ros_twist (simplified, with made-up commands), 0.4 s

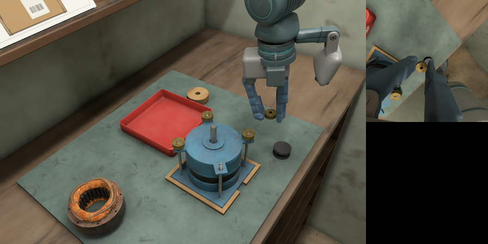R 388 -349 109, -14 -1 -99, -99 -5 14, 23. Camera 412 180 545, 25 -71 -66, -96 -28 -6

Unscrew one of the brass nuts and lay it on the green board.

twist: {linear: {x: -0.036, y: -0.068, z: -0.158}, angular: {x: 0.00, y: -0.01, z: -0.91}}
gripper: {position: 0.000}
